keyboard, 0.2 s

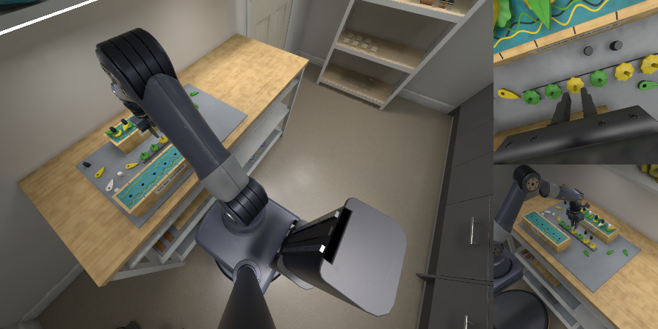R -399 593 480, 0 100 0, 58 0 81, 22. Base. Camera 674, 0 88 47, 100 0 0

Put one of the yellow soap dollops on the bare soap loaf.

> f22 w1
